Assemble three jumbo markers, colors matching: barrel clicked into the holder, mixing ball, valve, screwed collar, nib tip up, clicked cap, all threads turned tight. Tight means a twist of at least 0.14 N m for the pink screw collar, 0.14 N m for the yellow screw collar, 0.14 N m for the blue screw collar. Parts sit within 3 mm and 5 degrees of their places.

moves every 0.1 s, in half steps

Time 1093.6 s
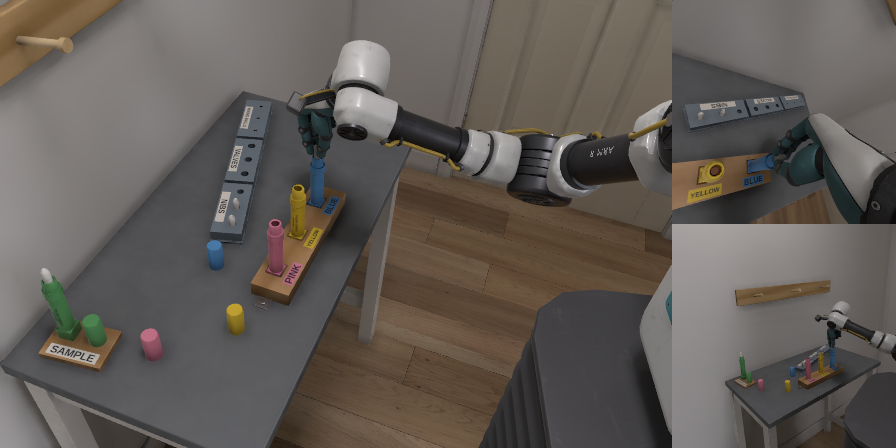C545 R503673461505600499443504582004t515536624i524553626m506556625r490541560l478540554e589652427

hold
hold
Rt500502499i500498499m500499499
Rt499500500i500499500m500499500
Rt500498500i500502500m500502500
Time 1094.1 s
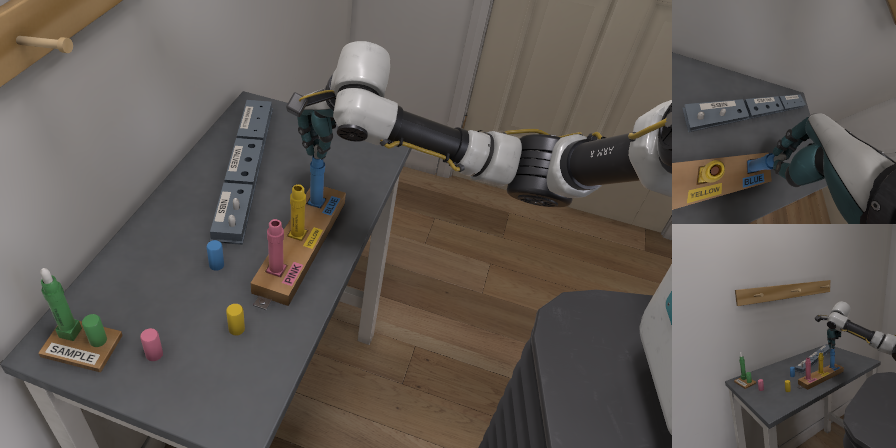C545 R503673461505600499443504582004t515535624i524553626m506556625r490541560l478540554e589653427

Rt500496500i500505500m500505500
Rt501491500i500516500m500510500r500500501l500500501
Ri500513499m500509500r500499503l500499502
Rt500497500i500508499r500498503l501498503
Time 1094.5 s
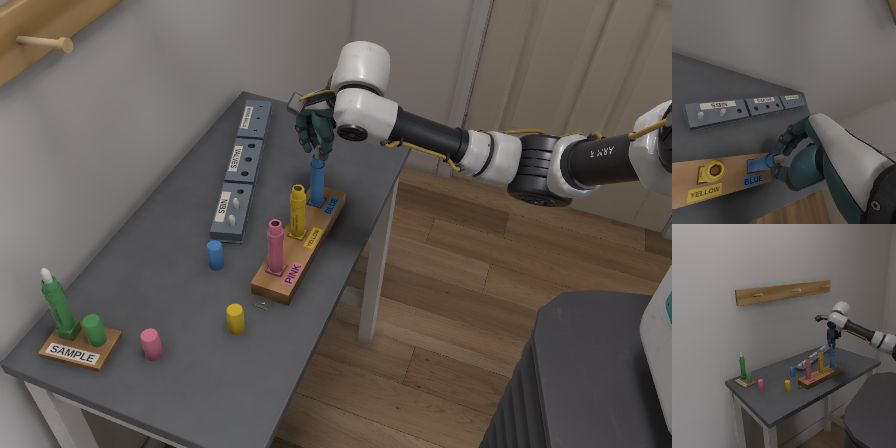C545 R503673461505600499443504582022t515527624i524565626m506565625r490541561l478540555e589652427

R500498496m500502500r500499503l501499503
Rt500501500i500499500
Rr500500502
R502488498r500500502l500500501
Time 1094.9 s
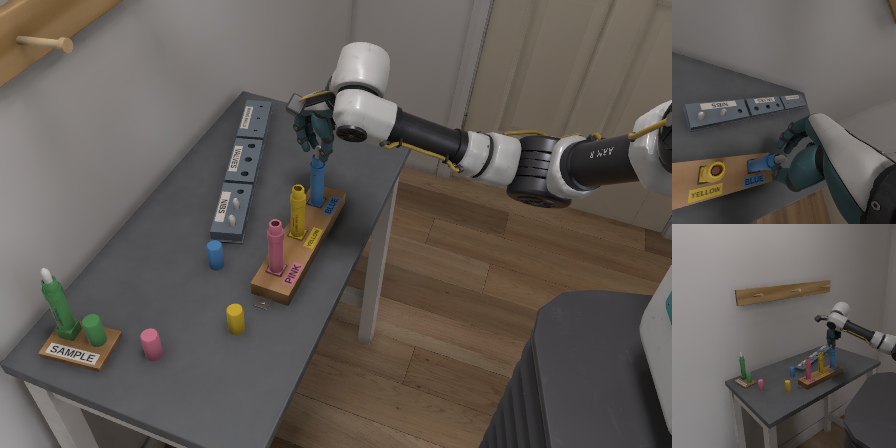C545 R503673461505600499443504582024t515527624i524566625m506567625r490540564l479539558e589653427

R502474498l500500501
R500462498l500500501
R496458498500498500500
R484468495
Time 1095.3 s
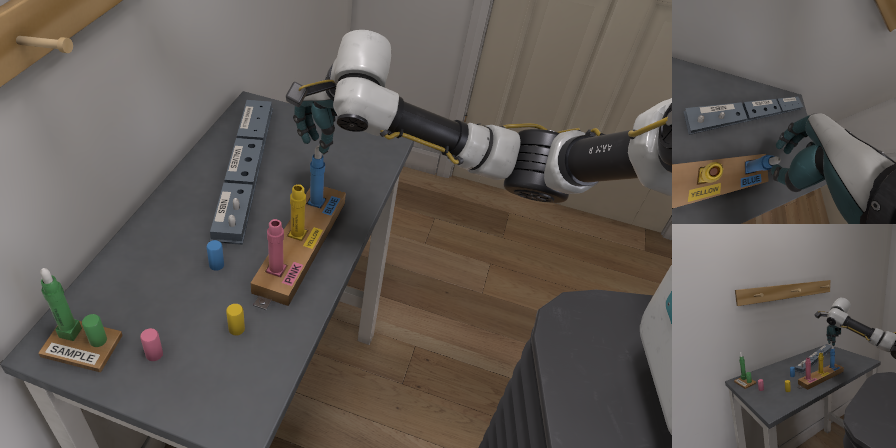C545 R503668461505600499443504582024t515527624i524566625m506567625r490540566l479539559e587651428

R465490493500498502500
R443516489500498502500
R426536487500496502500
R416550484500494504500
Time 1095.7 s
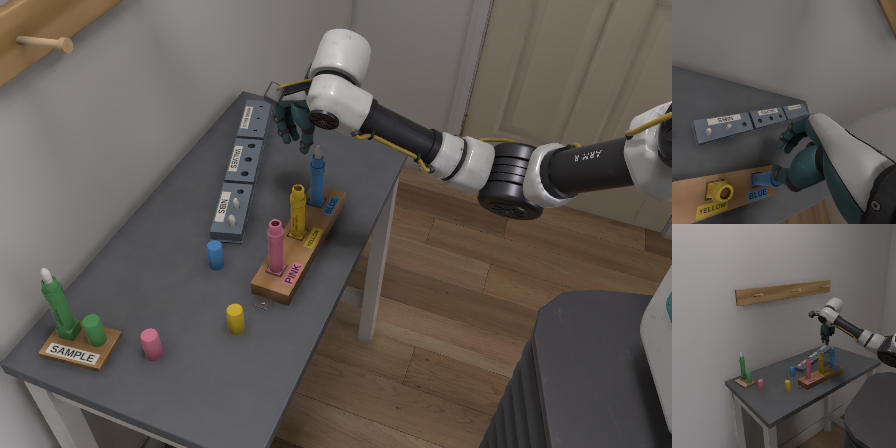C545 R492670460504600498441504581024t515527624i524566625m506567625r490540566l479539559e575654420

R414560484503494506500
R418562485503494506500
R424560485
R435552488502496504500
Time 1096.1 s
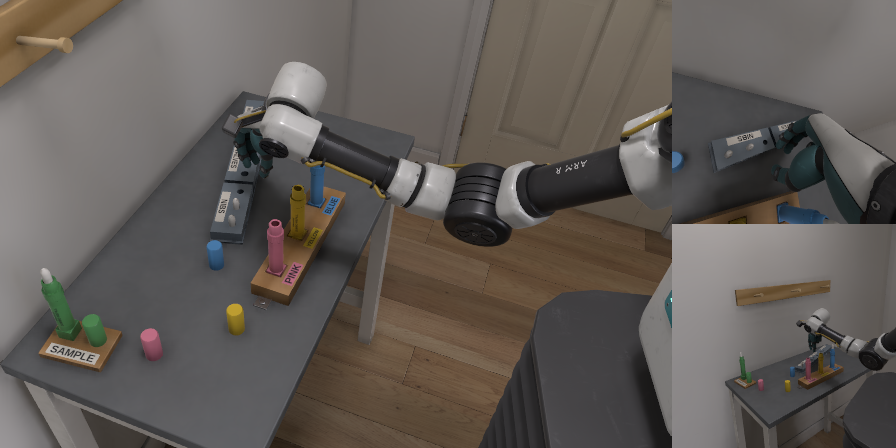C545 R475682457502600499438502579024t515527624i524566625m506567625r490540566l479539559e562654408

R449546489502496504500
R465534493
R482526496
R492514499500498502500
